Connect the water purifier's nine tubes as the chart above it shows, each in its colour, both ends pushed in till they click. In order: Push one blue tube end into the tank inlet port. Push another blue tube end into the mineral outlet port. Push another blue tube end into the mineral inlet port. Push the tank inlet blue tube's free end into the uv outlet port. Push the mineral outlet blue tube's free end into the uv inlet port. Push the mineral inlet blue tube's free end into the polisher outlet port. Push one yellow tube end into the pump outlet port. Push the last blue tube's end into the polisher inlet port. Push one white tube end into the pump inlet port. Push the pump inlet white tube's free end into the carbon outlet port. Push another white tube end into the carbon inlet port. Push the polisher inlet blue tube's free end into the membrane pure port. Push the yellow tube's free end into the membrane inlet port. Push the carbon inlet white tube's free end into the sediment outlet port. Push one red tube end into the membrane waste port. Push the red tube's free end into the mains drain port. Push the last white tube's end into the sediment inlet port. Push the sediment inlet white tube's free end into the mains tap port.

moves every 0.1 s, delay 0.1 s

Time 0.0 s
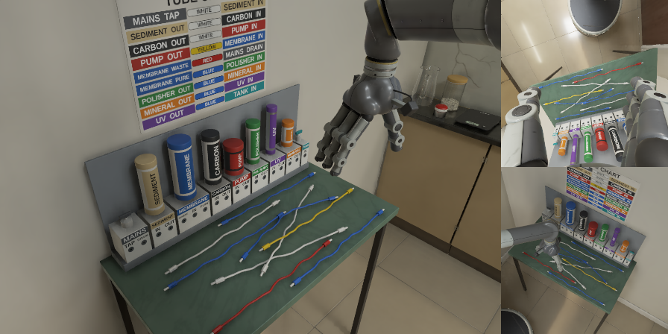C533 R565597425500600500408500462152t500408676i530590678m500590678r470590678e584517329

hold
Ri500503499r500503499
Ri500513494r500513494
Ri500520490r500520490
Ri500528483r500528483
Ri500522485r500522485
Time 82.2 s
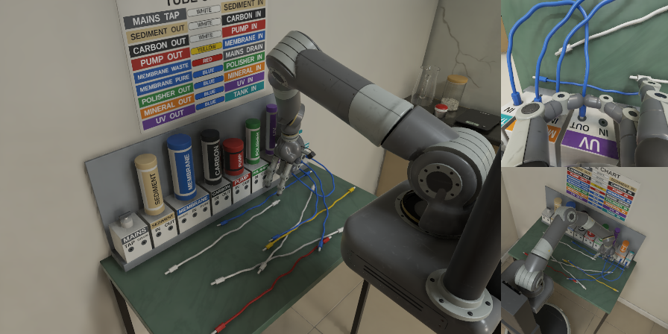C533 R541691541507598517431517429000t500487659i530601674m500508661r470594676e528557456

hold
R496499503502499502500
R494498505503497503500e507493504
R493498506502496502500e508493504
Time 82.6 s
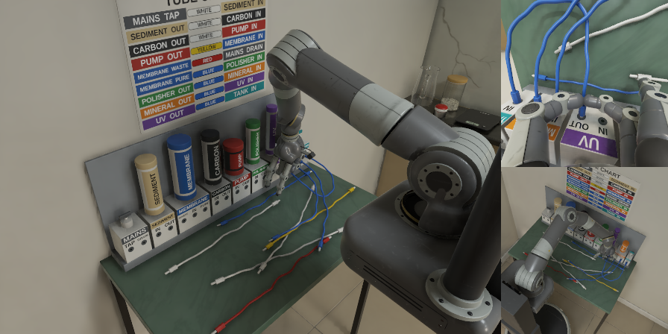C533 R540690541506598519432517429000t500487659i530601674m500508661r470594676e528556456

R491498508502496502500e506496504
R490498509e502499501
R489498508501499502500e500501500
R489498508e499502500
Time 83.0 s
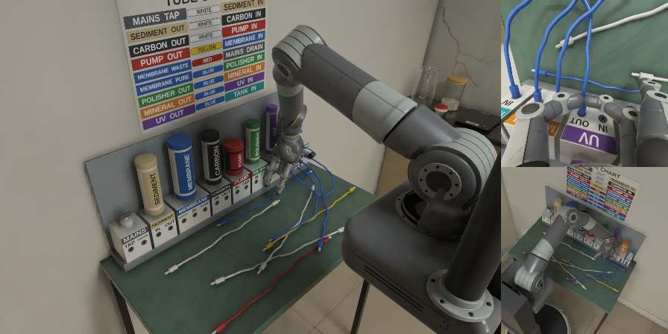C533 R539690543503598521435517426000t500487659i530601674m500508661r470594676e531554458

Re499502500
R495498503
R498499501
R500500500
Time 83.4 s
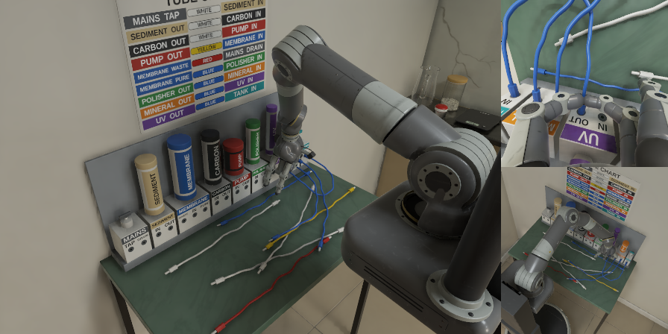C533 R539690543502598521435517426000t500487659i530601674m500508661r470594676e531555458

R501500499
R501499499
hold
hold
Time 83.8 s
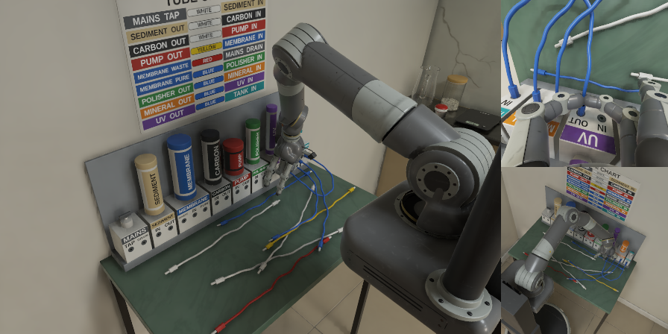C533 R540690542502598521435517426000t500487659i530601674m500508661r470594676e531553458

R500500500r500501500
Rt500513490i500506496m500481486r500508496
R501500499t500502496i500516489m500496495r500520489
R501499499t500495498i500517488m500507498r500522486
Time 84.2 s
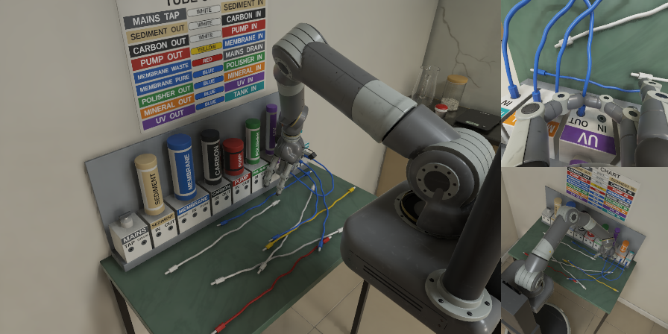C533 R540690542502598521435517426000t500487659i530603673m500508661r470598675e531553458

R502497498t500494499i500516489m500509499r500519487
R504494495t500493500i500512491m500509500r500514489
R507486486500498500500t500496500m500505501
R511479476499495500500t500499500m500501500
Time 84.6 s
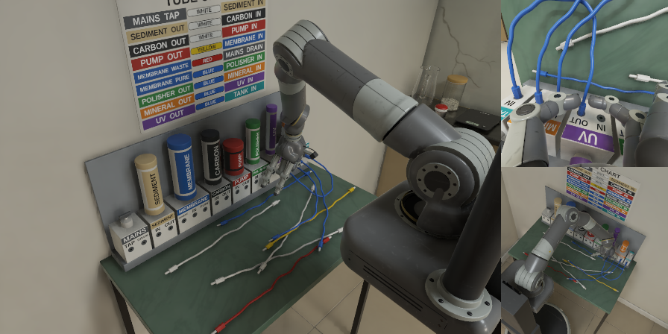C533 R541689540502598521435517426013t500481658i530623658m500517660r470622659e531552457

R514479464497485500500m500499500
R514485455495475501500e532458498
R512493455494469501500e535466503
R510499457493467500500e529477504
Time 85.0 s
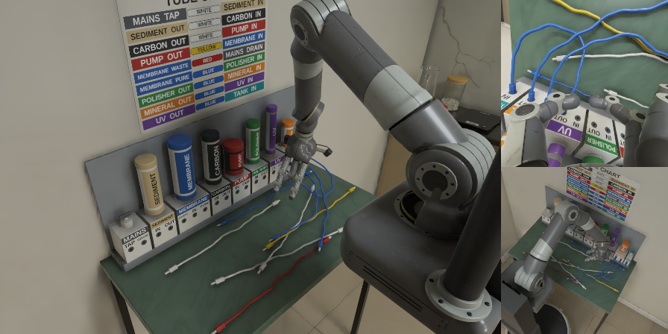C533 R546681524496599517458513410013t500481658i530624658m500517660r470624657e540535454

R507503458493467499500e522485503
R506503459493468498500e516489501
R507502459493468498500e509491498
R508502459493468497500e504493496
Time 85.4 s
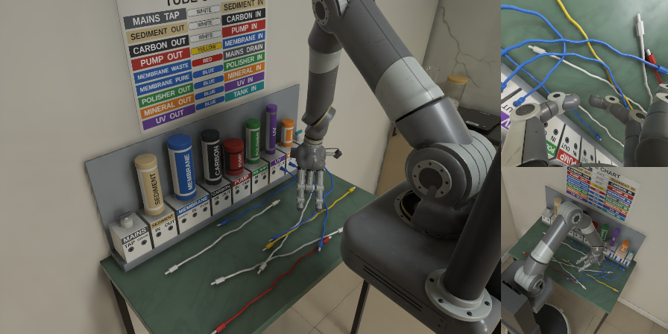C533 R550681505493600504508504400013t500481658i530624658m500517660r470624657e550527455

R508503459494468496500
R507504459495468496500
R507505460495468495500
R507505459496468494500
